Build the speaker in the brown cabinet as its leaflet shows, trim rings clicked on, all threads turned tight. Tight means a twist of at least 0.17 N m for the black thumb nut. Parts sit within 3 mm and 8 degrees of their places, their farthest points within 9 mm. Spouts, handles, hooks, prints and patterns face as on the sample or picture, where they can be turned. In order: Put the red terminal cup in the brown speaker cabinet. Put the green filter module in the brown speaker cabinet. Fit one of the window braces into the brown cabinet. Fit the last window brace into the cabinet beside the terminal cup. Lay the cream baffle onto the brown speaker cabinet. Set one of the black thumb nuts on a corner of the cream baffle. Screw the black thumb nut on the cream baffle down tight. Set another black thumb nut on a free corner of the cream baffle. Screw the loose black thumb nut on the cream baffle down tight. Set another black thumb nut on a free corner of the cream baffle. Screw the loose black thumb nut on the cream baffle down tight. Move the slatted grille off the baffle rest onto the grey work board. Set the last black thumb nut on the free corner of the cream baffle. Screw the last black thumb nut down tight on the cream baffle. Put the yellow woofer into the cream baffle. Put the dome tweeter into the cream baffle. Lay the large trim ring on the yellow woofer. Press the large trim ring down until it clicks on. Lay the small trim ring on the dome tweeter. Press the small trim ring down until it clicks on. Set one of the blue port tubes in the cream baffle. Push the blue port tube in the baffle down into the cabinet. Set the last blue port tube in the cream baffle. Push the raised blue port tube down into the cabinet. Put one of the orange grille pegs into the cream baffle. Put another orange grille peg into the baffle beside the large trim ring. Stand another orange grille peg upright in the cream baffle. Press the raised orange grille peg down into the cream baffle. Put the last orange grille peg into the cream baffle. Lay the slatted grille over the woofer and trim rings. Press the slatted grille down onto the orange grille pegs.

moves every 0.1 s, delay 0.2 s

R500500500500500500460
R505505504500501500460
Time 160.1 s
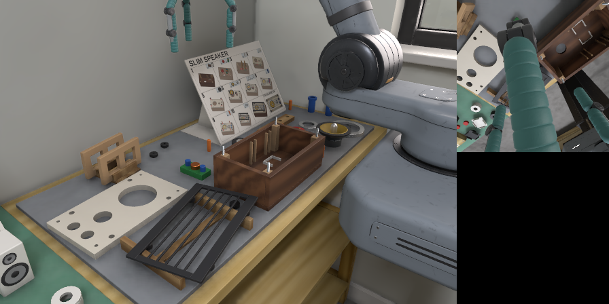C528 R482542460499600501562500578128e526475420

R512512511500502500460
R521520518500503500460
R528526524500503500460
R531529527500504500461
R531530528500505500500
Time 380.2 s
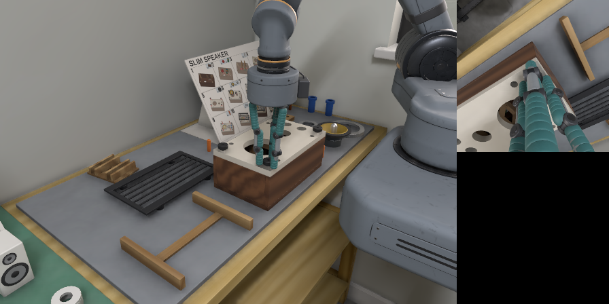C528 R521597426500600501452501412024e554475417

R499500500500500500495
hold
hold
R499500500500525500500
R499500500501549500500
R499500500501558500500
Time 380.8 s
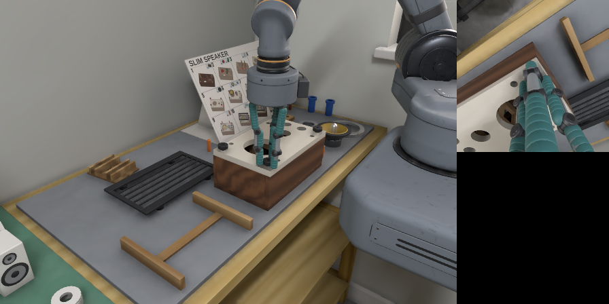C528 R521597426500600500449500414023e553475418

R499500500501555500500
R499500500501542500500
R499500500501529500500
R499500500500522500500
R499500500500520500500
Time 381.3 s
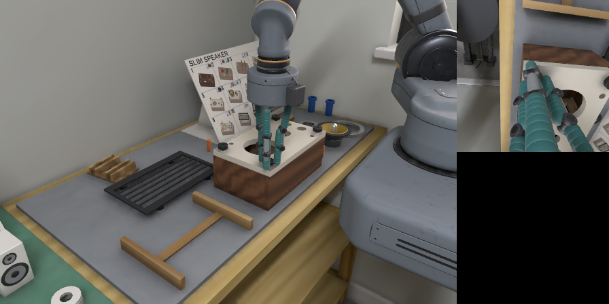C528 R521597426500600500401500487023e553475418

R499500501501519500500
R499500501501522500500
R499500501501535500500
R499500501501550500500
R499500501501557500500e503503500
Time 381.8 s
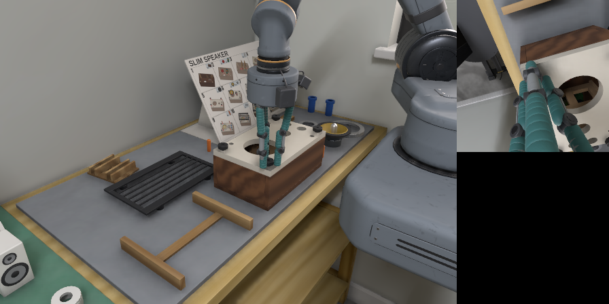C528 R521597426500600500404500527023e553475418

R499500501501558500500
R499500501501559500500
R499500501501559500500
R500500501501558500500
R500500501501558500500
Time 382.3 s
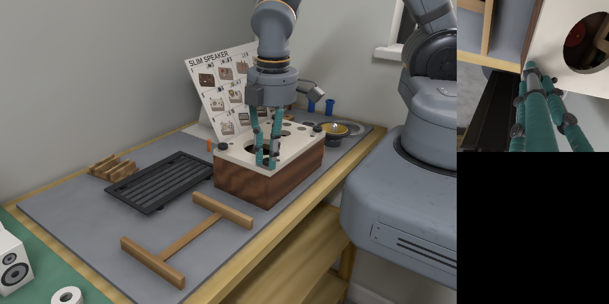C528 R520597426500600500476500597023e554476418

R500500501501558500500
R500500501501558499500
R500500501501558499500
R500500500501558500500e503504497
R500500500501558500500
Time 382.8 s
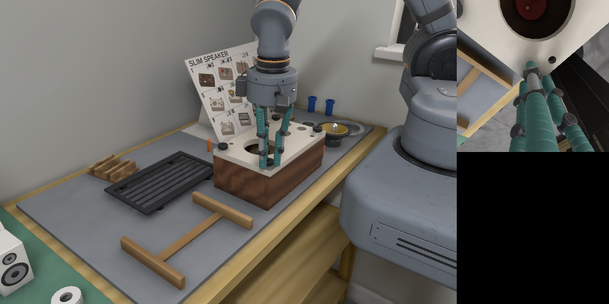C528 R520597426500600500574500567023e555476418

R500500500501558500500
R500500500501558499500
R500500500501558499500
R500500500501558499500
R500500500501558499500e502504498
